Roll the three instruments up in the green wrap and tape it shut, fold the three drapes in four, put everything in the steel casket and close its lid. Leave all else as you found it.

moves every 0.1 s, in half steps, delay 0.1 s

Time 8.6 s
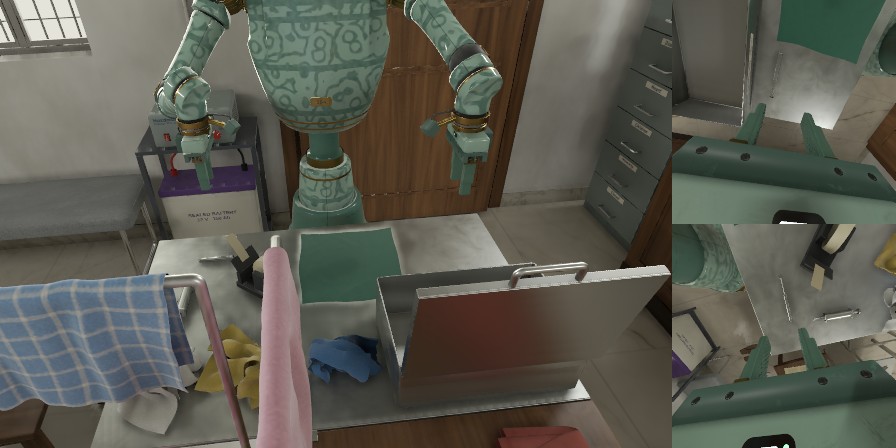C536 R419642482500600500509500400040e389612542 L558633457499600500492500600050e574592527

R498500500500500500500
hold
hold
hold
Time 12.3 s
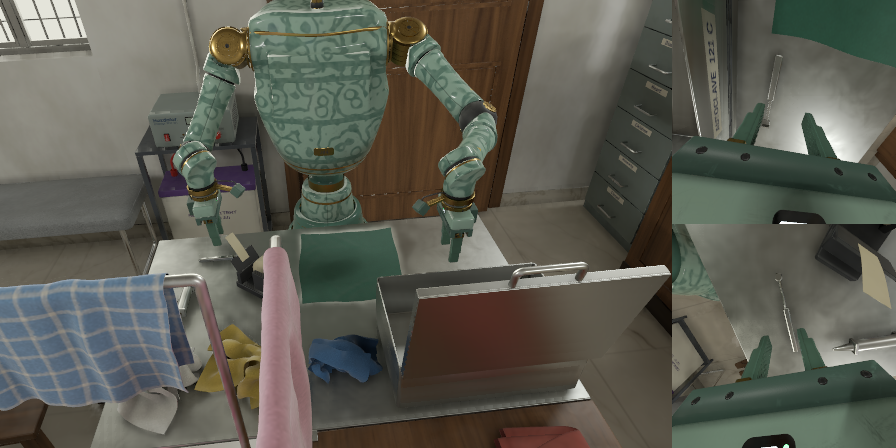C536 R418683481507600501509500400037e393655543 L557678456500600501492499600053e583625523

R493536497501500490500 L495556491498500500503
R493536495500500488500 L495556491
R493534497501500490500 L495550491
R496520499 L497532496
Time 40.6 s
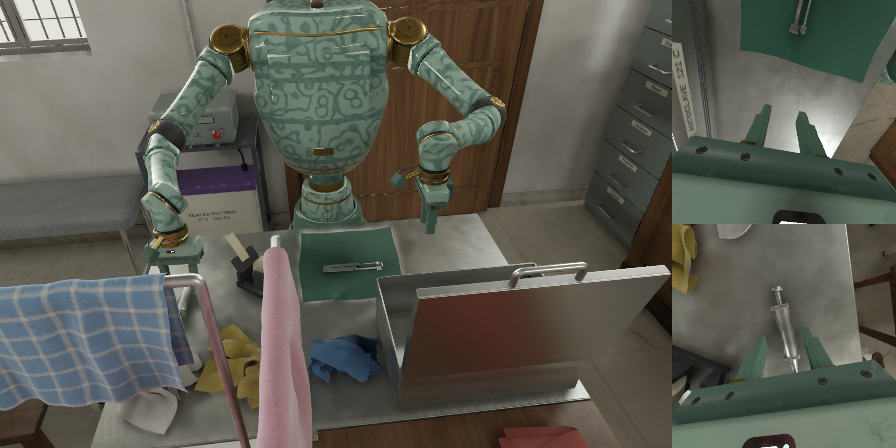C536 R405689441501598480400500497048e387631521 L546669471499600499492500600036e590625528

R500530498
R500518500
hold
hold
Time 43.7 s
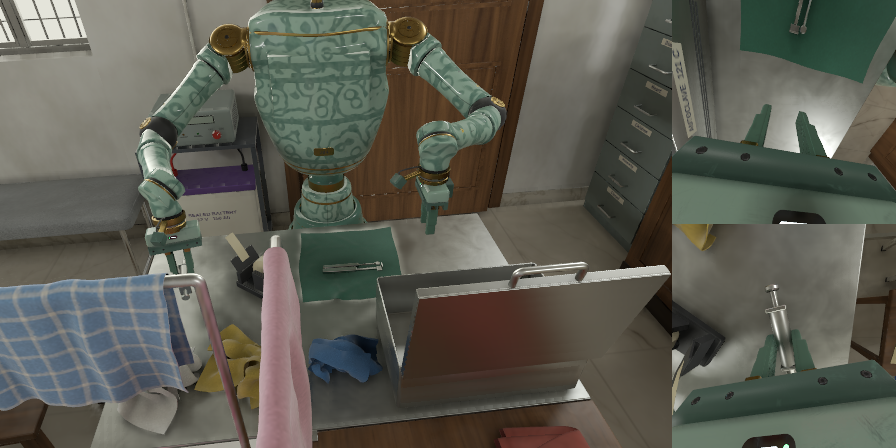C536 R405685448506598480405500469022e378631527 L546669471499600500492500600036e590625528

R504486530500466500500
R506488529500466500500
R507488531500466500500
R504486530500466500500
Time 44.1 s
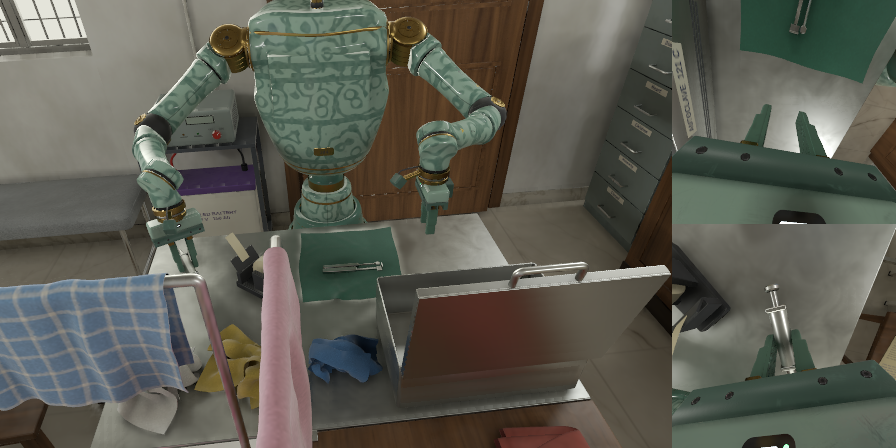C536 R406682455511598483416500445022e374630531 L546669471499600500492500600036e590625528

R504486530500466498500
R505488532502466500500
R505488532502466500500
R504486530500466500500
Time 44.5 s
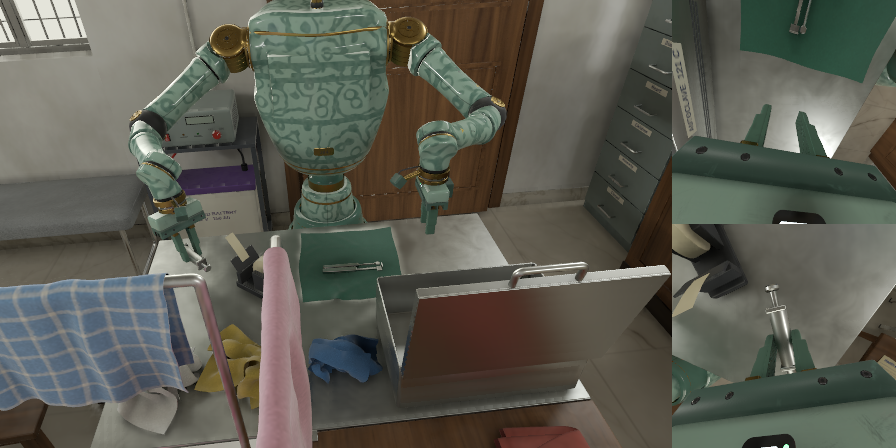C536 R407679461516598486433500426022e370629535 L546669471499600500492500600036e590625528

R504486530500466500500
R505488532500466500500
R505488532500466500500
R507488531500468500500
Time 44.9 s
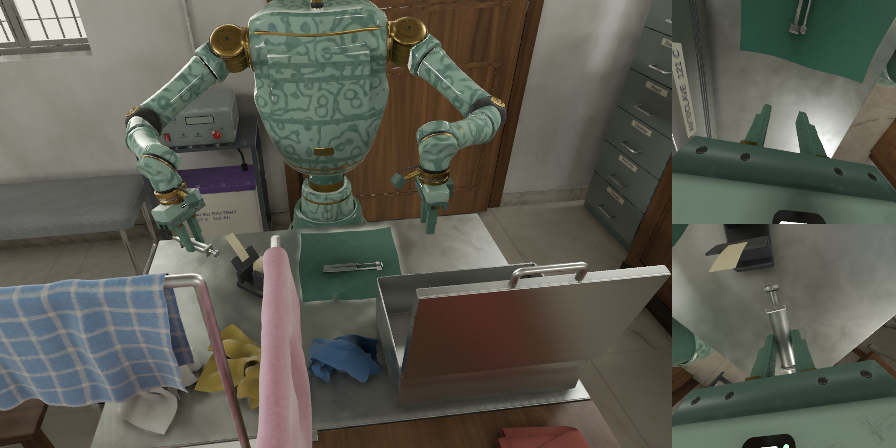C536 R408677468519598490455500411022e367628538 L546669471499600500492500600036e590625528

R528492528502470500500
R554496526502472500500
R566498523500472500500
R566498523500474500500
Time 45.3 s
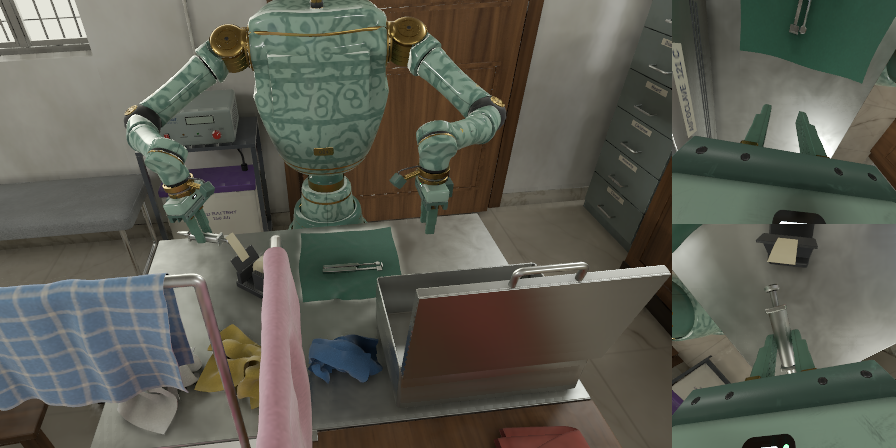C536 R414675474520598496477500403022e366627538 L546669471499600500492500600036e590625528

R564498525500474500500
R564498525500474500500
R566498525500474498500
R566498523500474498500
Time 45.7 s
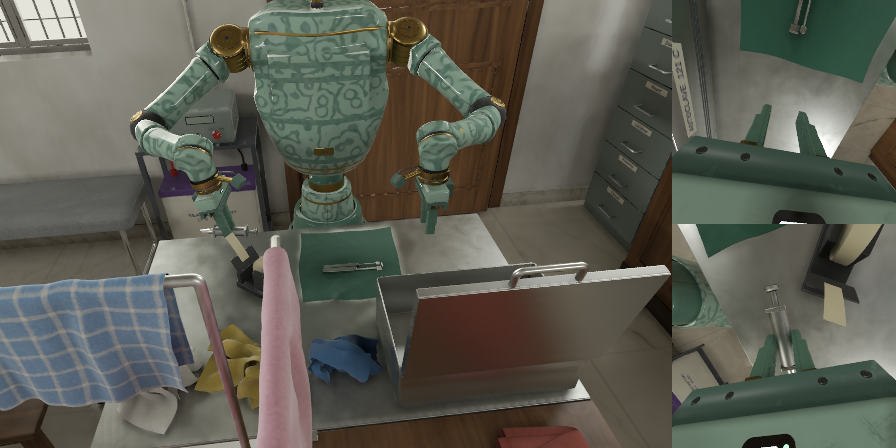C536 R429675479520598500497500400022e371630534 L546669471499600500492500600036e590625528

R568504512500484500500e541520476
R571508502
R572510496
R574512495
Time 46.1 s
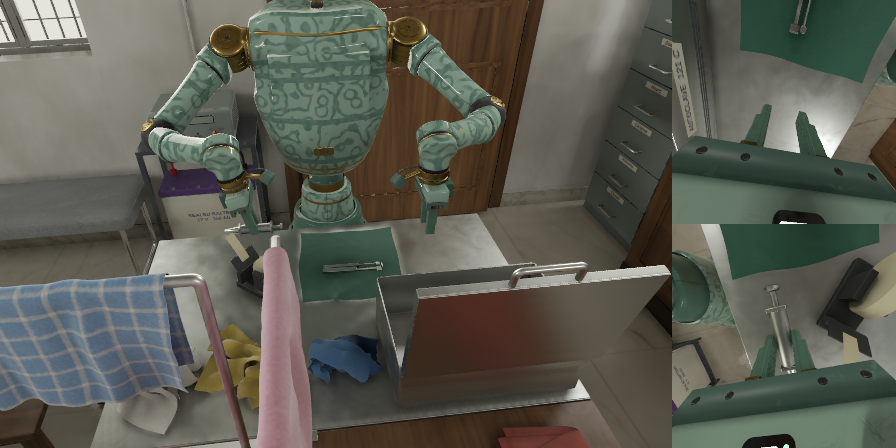C536 R442676482521598502509501400022e380633528 L546669471499600499492500600036e590625528

R574512497
R572510496
R572510496
R572512498
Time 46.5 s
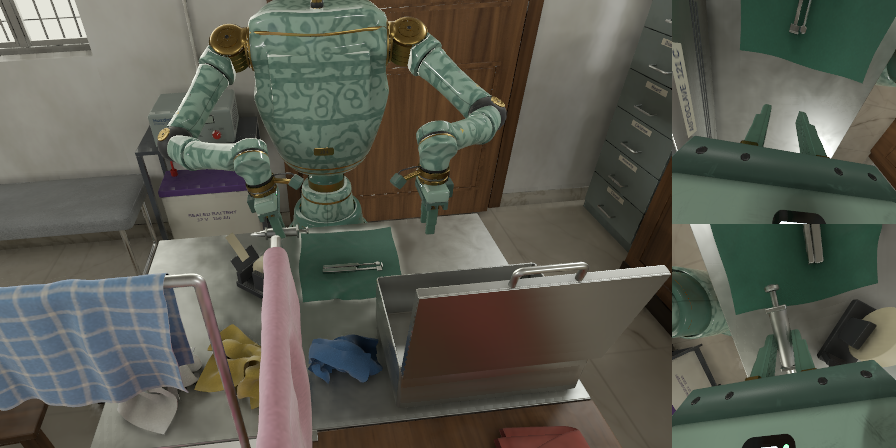C536 R460680480521598502509501400022e392636522 L546669471499600500492500600036e590625528

R572510498e563516487
R572510496
R574514491
R573516485
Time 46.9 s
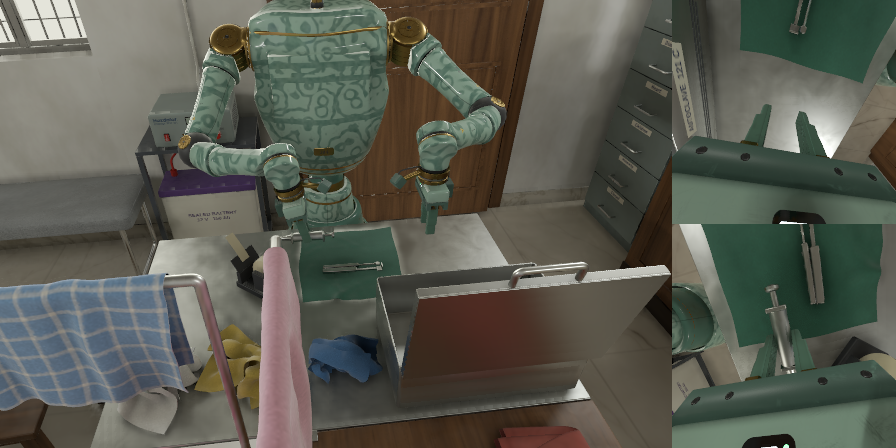C536 R476683479521598503509501400022e406639518 L546669471499600500492500600036e590625528

R573518485
R573518485
R573518485
R566518484
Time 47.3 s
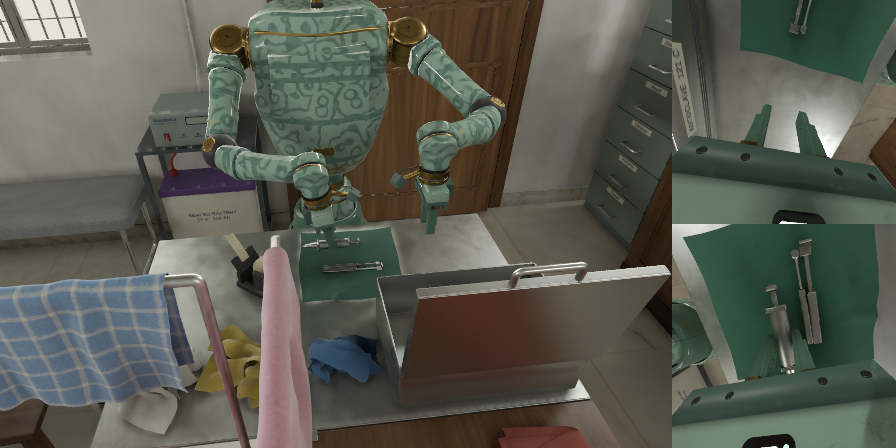C536 R492687476520598503509501400022e422639516 L546669471499600500492500600036e590625528

R547520487
R525522494
R508514499
R502504500
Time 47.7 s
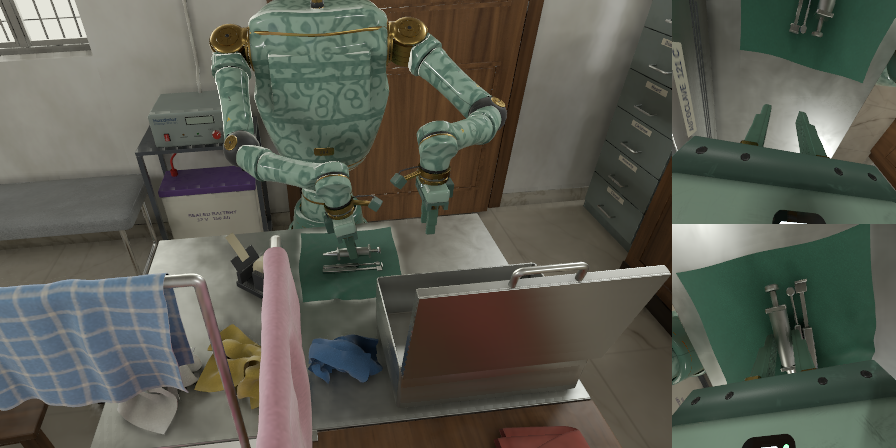C536 R503691473520598503509501400022e434637516 L546669471499600500492500600036e590625528

hold
hold
R498498500
R498500500
R500504500
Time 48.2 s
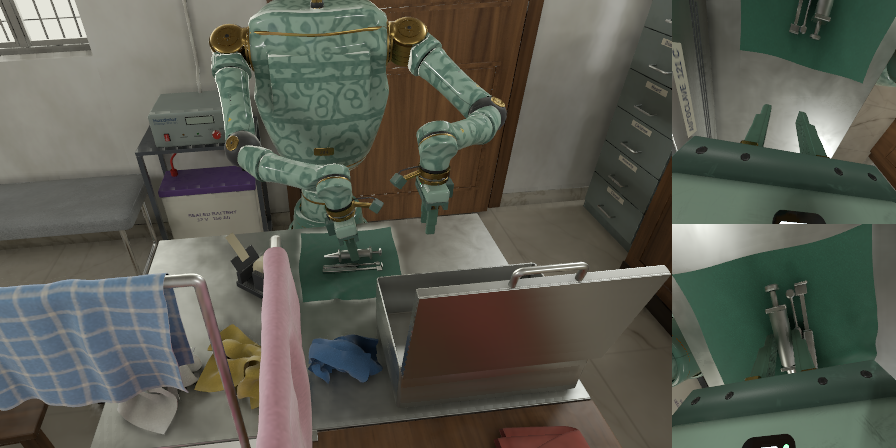C536 R503692473521598502509500400022e435638516 L546669471499600500492500600036e590625528

R500506500
R500504502
R500504502
R500504500
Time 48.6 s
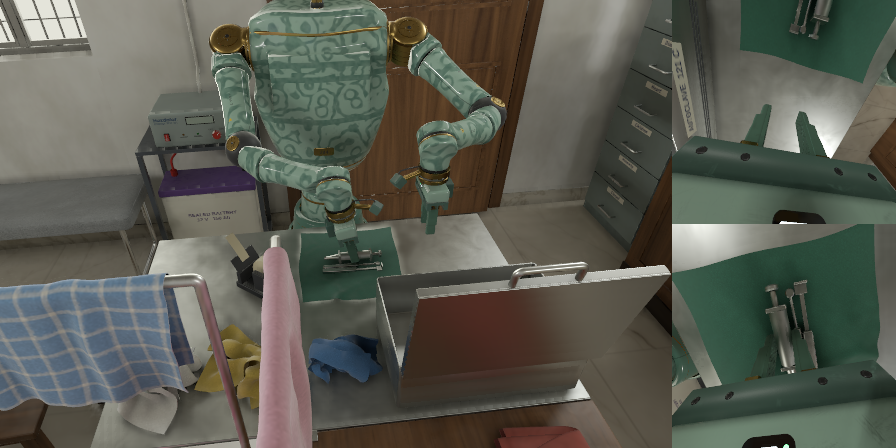C536 R503694473521598502509500400022e435638517 L546669471499600500492500600036e590625528

R500504500
R500504500
hold
R498498502
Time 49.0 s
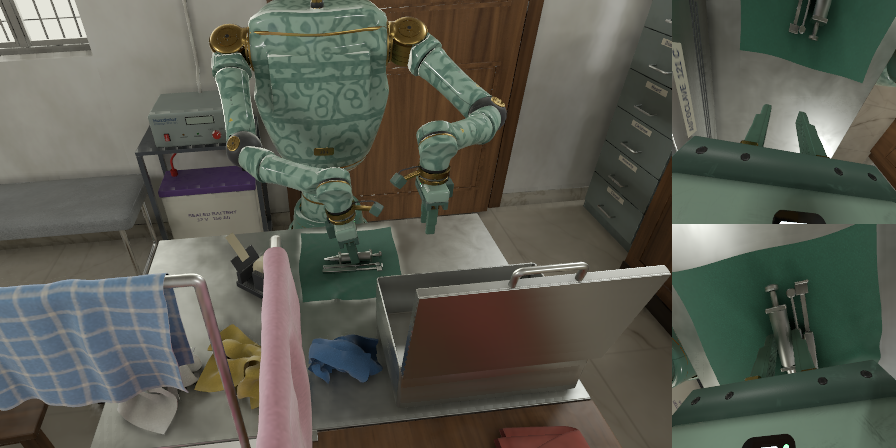C536 R503695473521598502509500400022e435638517 L546669471499600500492500600036e590625528

hold
R500500500
hold
hold
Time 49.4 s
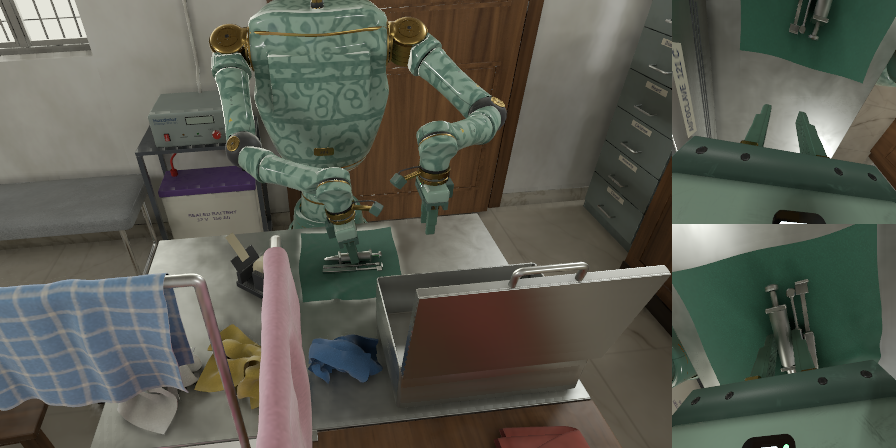C536 R503695473521598502509500400022e435638517 L546669471499600500492500600036e590625528

hold
R498500500500500500504
hold
R500500500500500500510
R500500500500500500509
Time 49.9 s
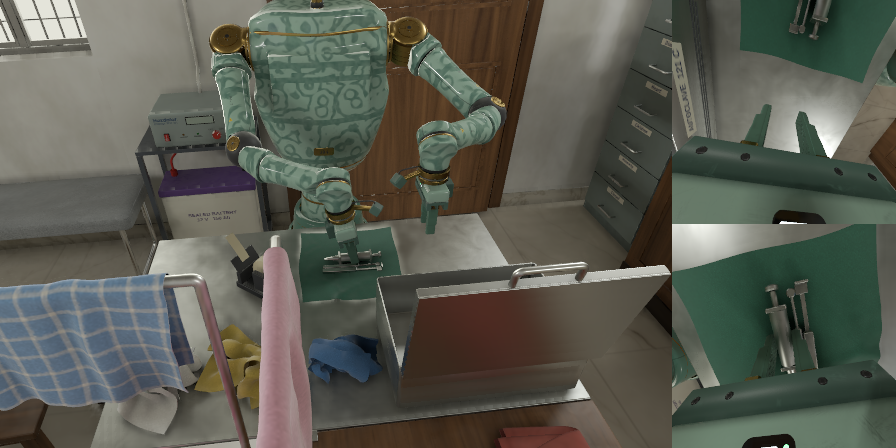C536 R503695473521598502509500400022e435638517 L546669471499600500492500600036e590625528

R498494502
R494474503
R492454501
R492448499
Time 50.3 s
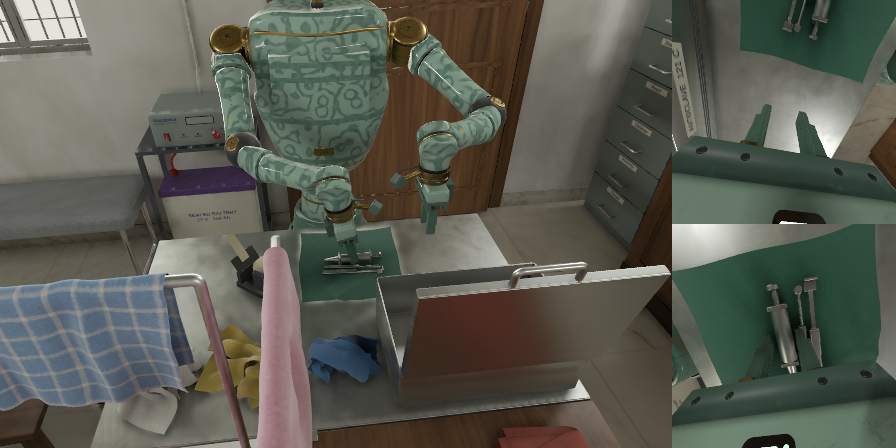C536 R503692473521598502509500400031e434638516 L546669471499600500492500600036e590625528

R492456501
R494474501
hold
hold
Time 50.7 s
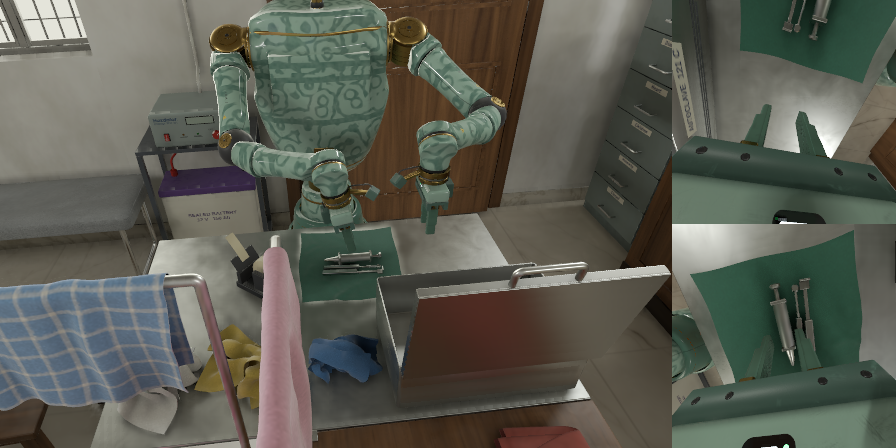C536 R501684473521598502509500400031e431635514 L546669471499600500492500600036e590625528

R482494476499500506500 L471512480
R460488449500500512500 L443524458500500500497
R450486436500500512500 L430530448
R451486438498500514500 L430528448498500498500
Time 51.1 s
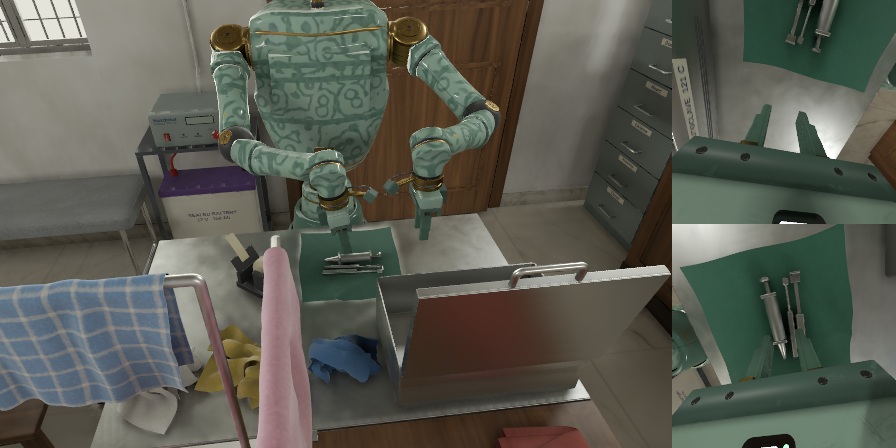C536 R497682468517599502509500400031e432632512 L541672466499600500492500600034e583626524

R453486442498502514500 L432526451
R456486446498502512500 L437526455498502498500
R471492466497500508500 L459516472
L484504490
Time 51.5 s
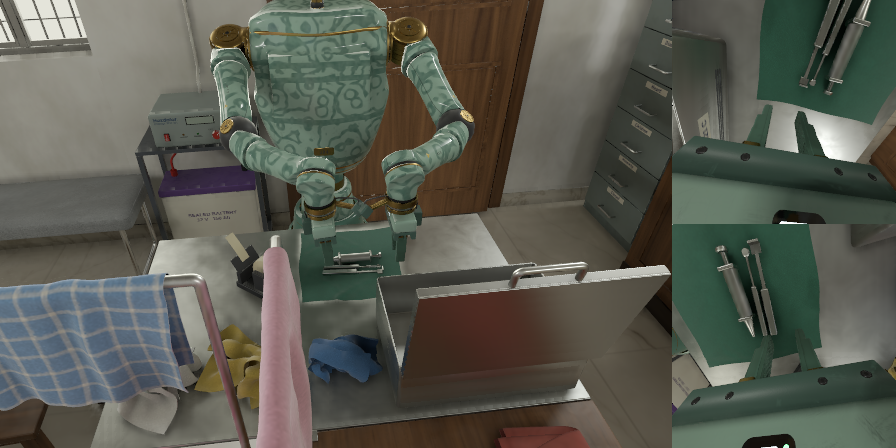C536 R487680455507600501508501400031e436624509 L526679456500600501492499600033e566628516

hold
hold
R500500500 L500500500
R500512498e504518501 L500512498e500512498
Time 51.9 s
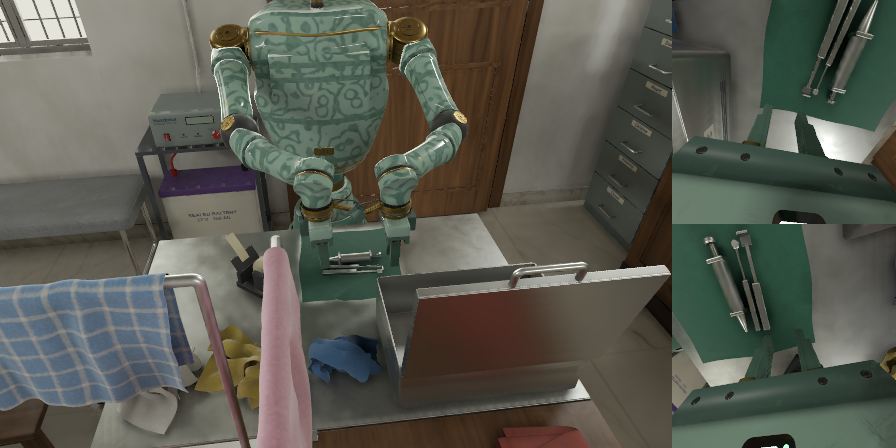C536 R486679453505600500508500400031e436623508 L524679454500600500493500600033e563627515

R500530500e506546501 L500530500e505528493
R500544502502500500500e504564499 L500544500502500500500e509540491
R500546500e500566498 L500544500e513542490
R500536500e497562496 L498536500e517538489
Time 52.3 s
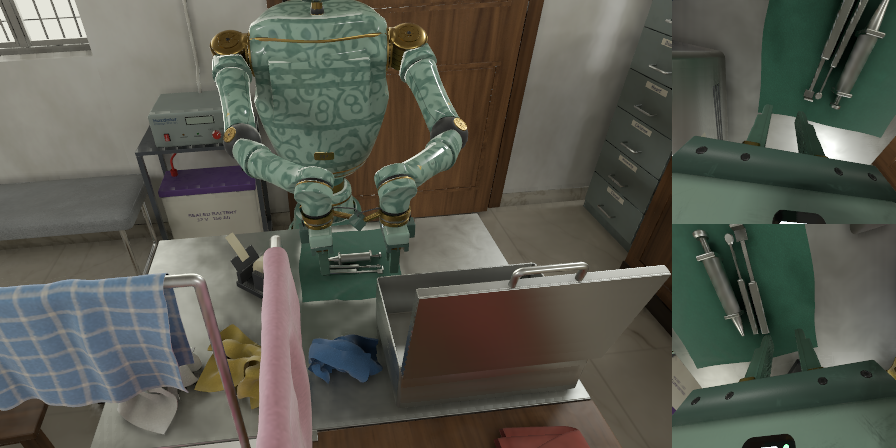C536 R485686453506600501508501400031e437631509 L524686454500600500492500600033e564633514

R498520500e497548496 L500520502e517522489
R500504500498500500500e500522500 L500504502498500500500e511504494
hold
R501498504 L500496502
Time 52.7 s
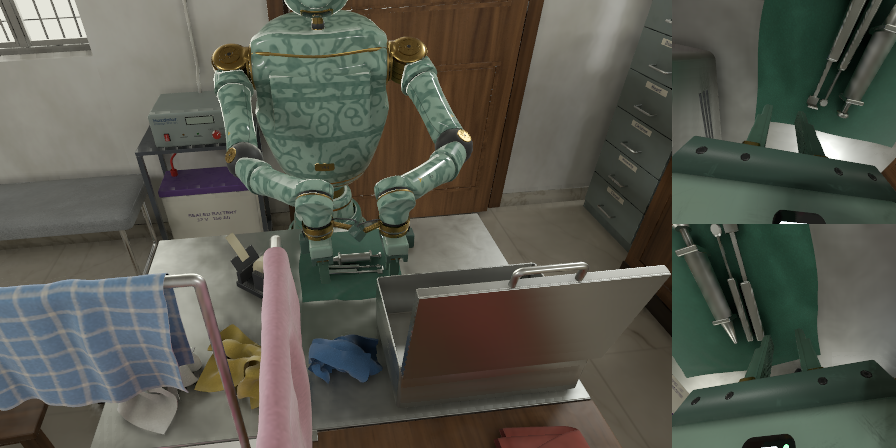C536 R485691453506600501508501400031e437641508 L524691454500600500493500600033e567638512

hold
hold
R498506486501502504500 L497508490
R496514474499506506500 L493516479
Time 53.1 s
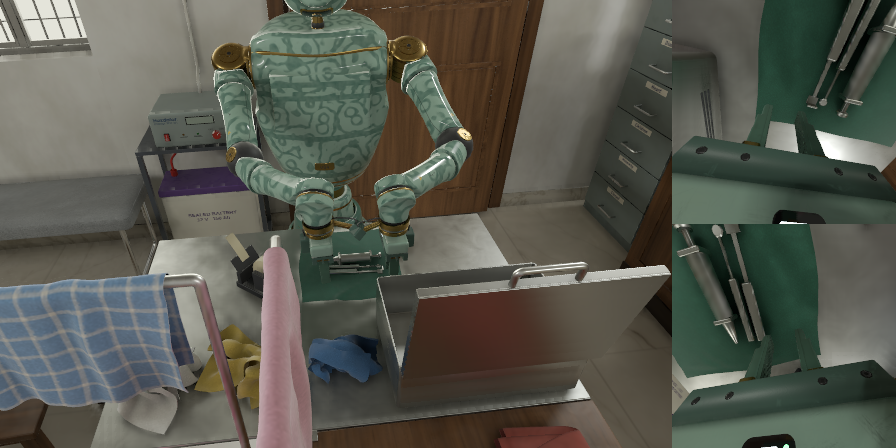C536 R485691453506600501508500400031e437641508 L524691454500600500493500600033e567638512

R497516468499506506500 L492518473502498502500
R496516470499504506500 L493518477
R497516482499504504500 L494516487
R497516494498502502500 L497514496
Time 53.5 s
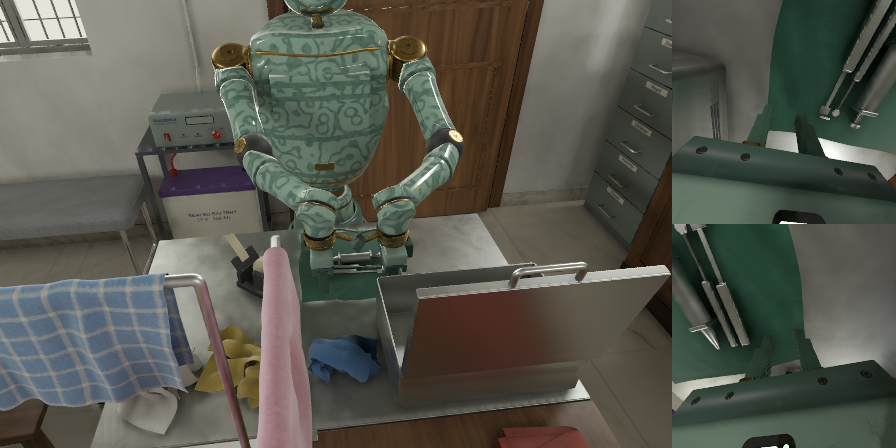C536 R485694447501600501505501400031e445634507 L523695449499600501492499600033e561637510

L500508500
R500502500
hold
hold
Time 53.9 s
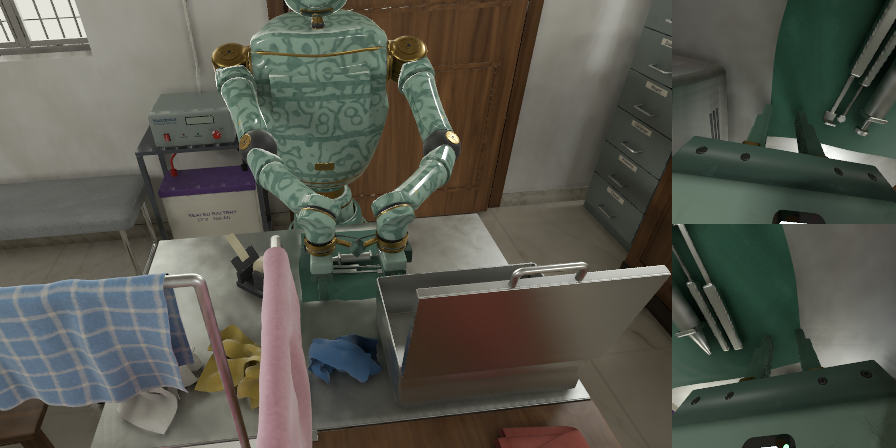C536 R484697446500600500504500400031e447632507 L522697448499600501492499600033e559638510

L500500502
R500502502 L500502502
R500504502 L500504500
R500504500 L500504500
R500504500 L498504502500500500497
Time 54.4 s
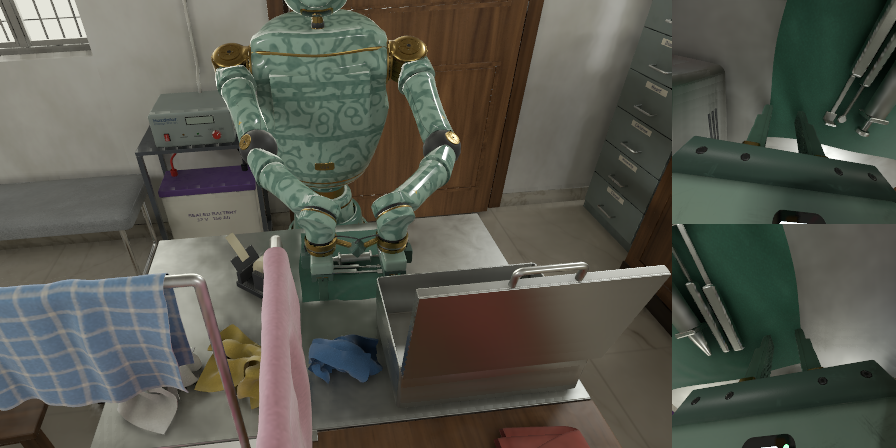C536 R484697446500600500504500400031e447633507 L523697448499600501492499600033e559638510

R500504500 L498506502
R500506500
L500504500
R500506502500500500496 L500504500500500500497
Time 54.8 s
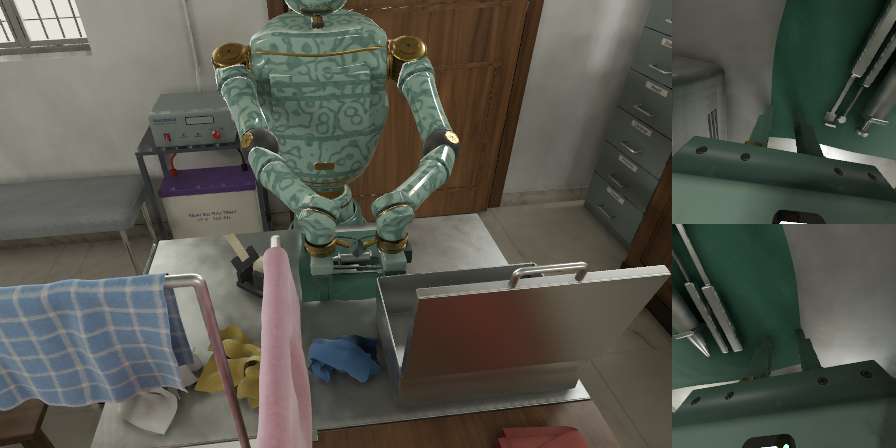C536 R484697446500600500504500400031e448632507 L522697448500600501492499600030e559638510

R498504502 L500504502
R499504504500500500496 L499504504500500500496
R499504506 L499504506
R499506506500500500495 L501504506500500500496
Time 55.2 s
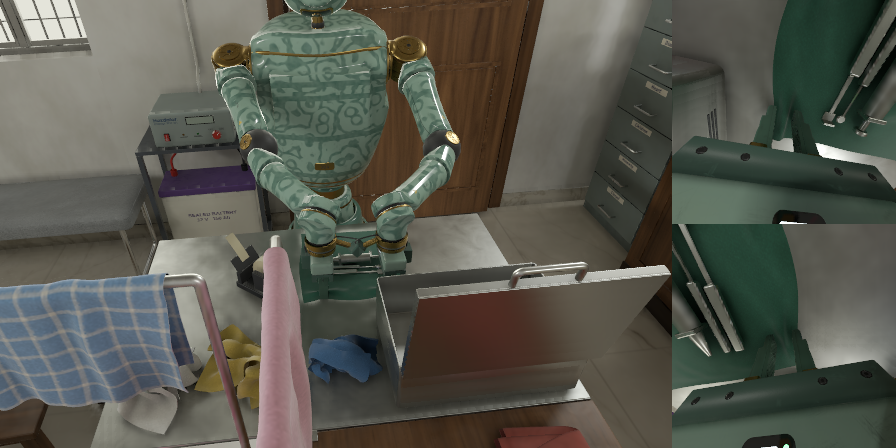C536 R484697446500600500504500400023e447633507 L522697449499600501492499600023e560638510

R499506506 L501506508
R499504506500500500496 L501504506500500500495
R499504506 L501504506
R499506506500500500496 L501504506500500500496
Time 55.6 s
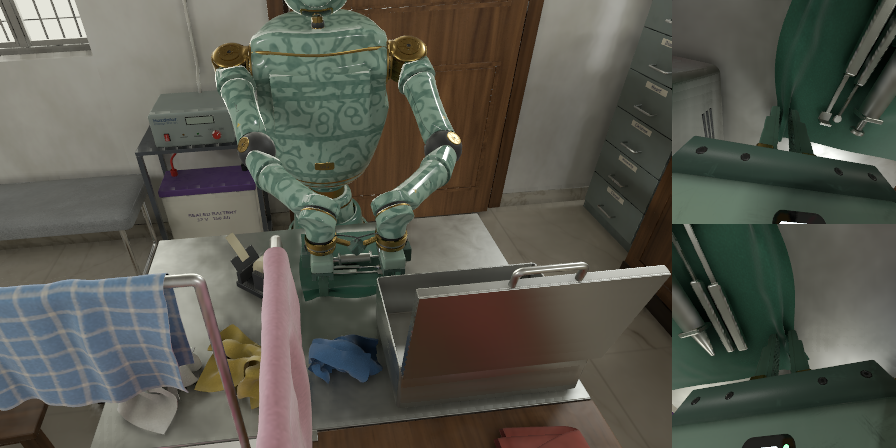C536 R484697447500600500504500400014e445635507 L522697450499600500492500600014e561639511

R499506506 L501506508
R499504506500500500497 L501504506500500500497
R499506506 L501504506
R499506506 L501506506
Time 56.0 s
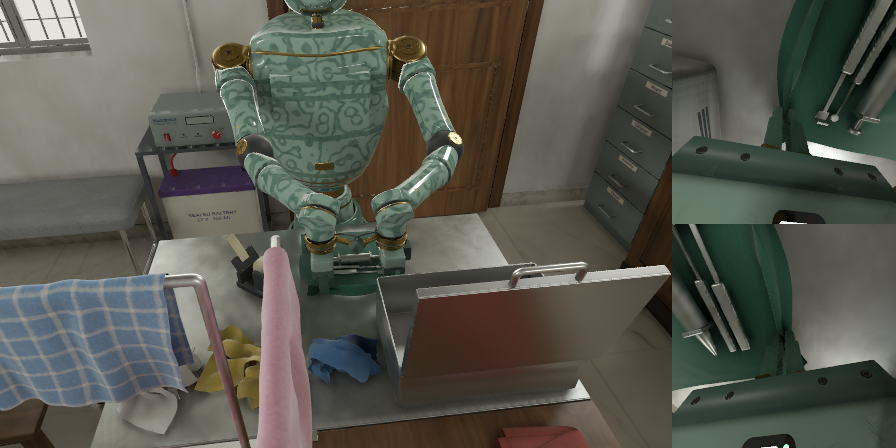C536 R484697448500600500504500400006e443637508 L522697451499600500492500600007e562639512

R499506506 L501506506
R499504506 L501506506
R499506504502500500490
L501504504
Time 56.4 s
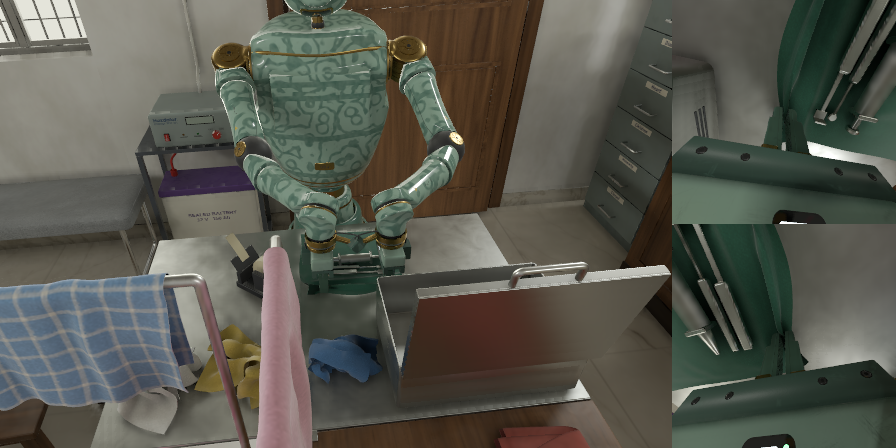C536 R484697449500600499504499400006e442638508 L522697451499600500492500600007e563640512

R498504502
L502506502
hold
hold
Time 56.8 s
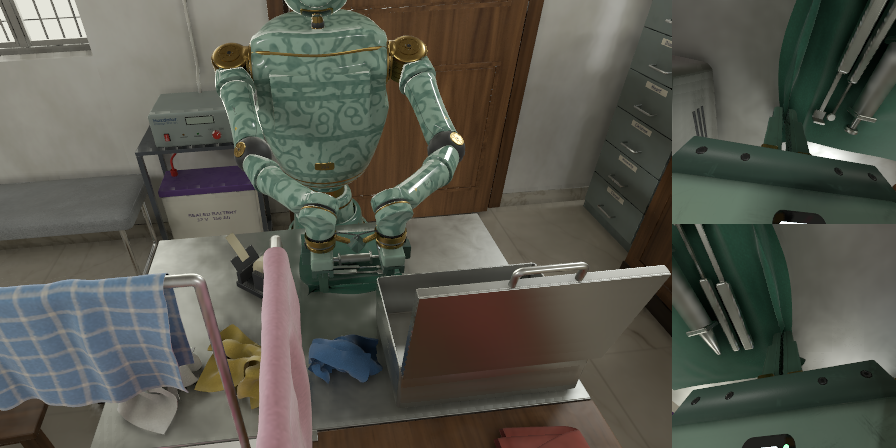C536 R484697449500600500504500400002e442638508 L522697452499600500492500600007e563640512

hold
R499496504498500500500 L501496506498500498500
R497486508494498501500 L499486510496500499500
R497478510492496499500 L499478510494500501500
R499476510493496497500 L500476512492500501500
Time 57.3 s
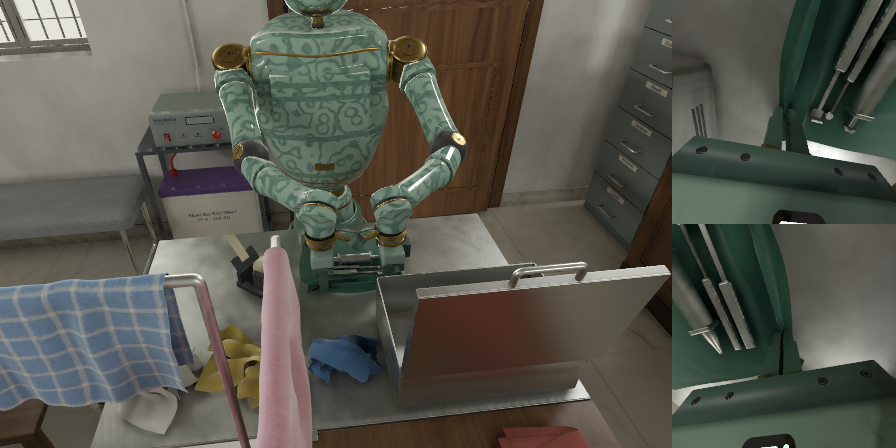C536 R484696450500600498505498400002e440640508 L522696453500600498492502600007e565640513

R500478514489496495500 L500480514486500502500
R499480518483498494500 L499482518482500503500
R499482522481498493500 L497480523480500505500
R499482522481498493500 L497482523480502505500
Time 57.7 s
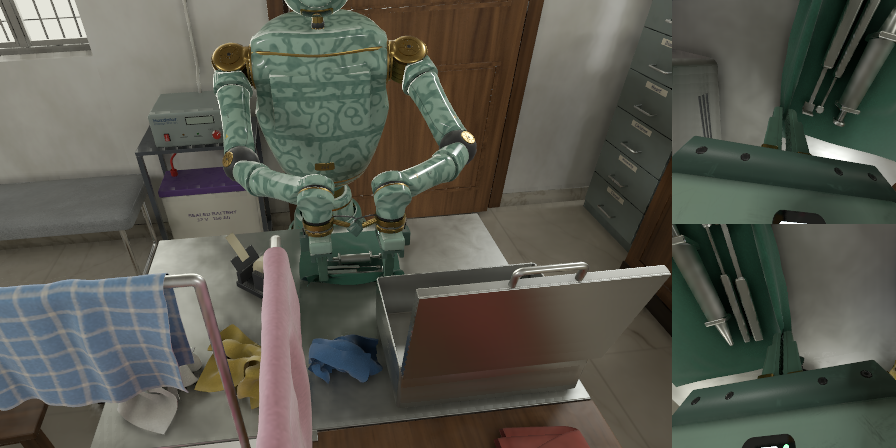C536 R484691453504599488507488401002e432646510 L522691456498599488492512599007e572641516

R501486520483500492500 L499488520482502505500
R499492518485500494500 L499492518484502504500
R499496518485498496500 L499494518484502502500
R499494520485498496500 L501494520484502502500
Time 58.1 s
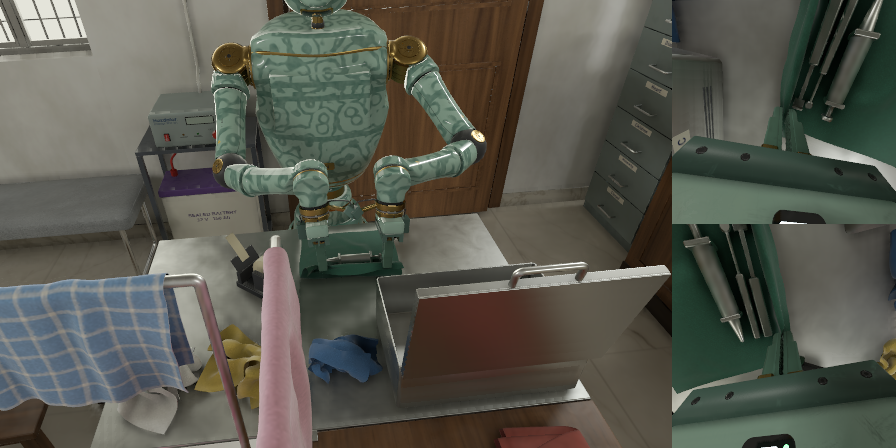C536 R484688457509596475507475404002e424652514 L522688460495597475492525597007e579643521

R501494520485498494500 L499494520484502504500
R501494518485498494500 L499494518486500504500
R499496518485498494500 L499496520486500502500
R499498520487498494500 L499498520484502502500
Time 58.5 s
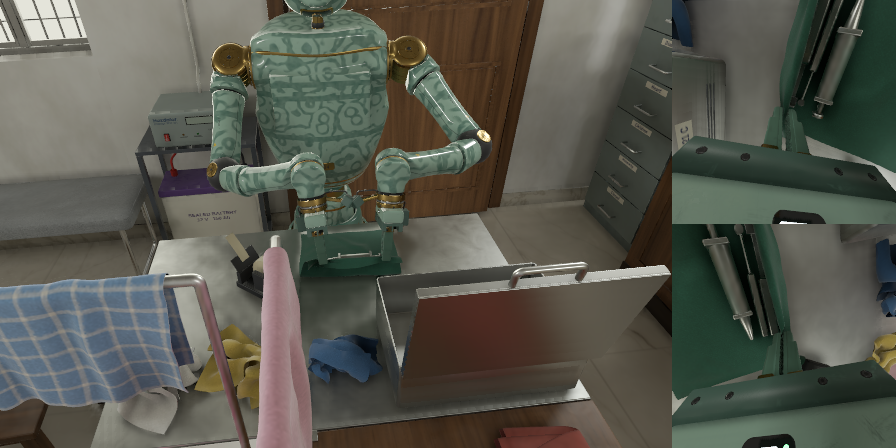C536 R484687461513593464507463407002e419657518 L522687464492593463492536593007e584645526

R499500522485498494500 L499500520484504502500
R499500522485498496500 L499500520484504502500
R499500520485498496500 L499500522486502502500
R501498518487498496500 L499498520486502504500
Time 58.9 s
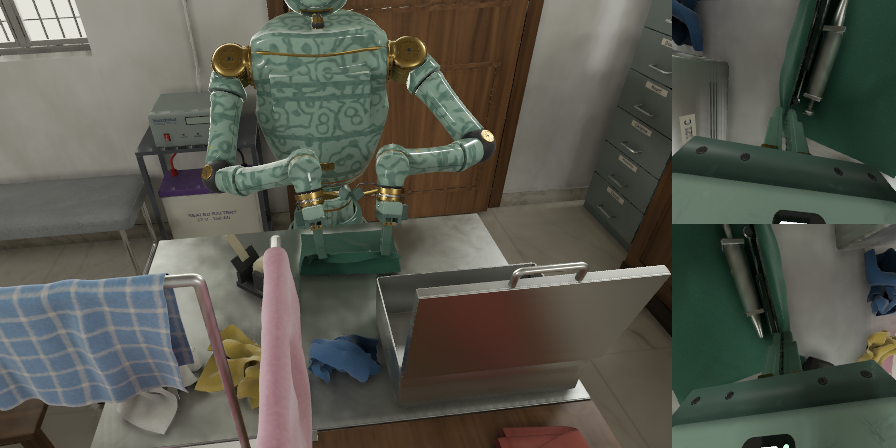C536 R484687465517588456507454411002e414661523 L522687468490588454493546589007e589648532

R500498512491498495500 L500498512
hold
hold
hold
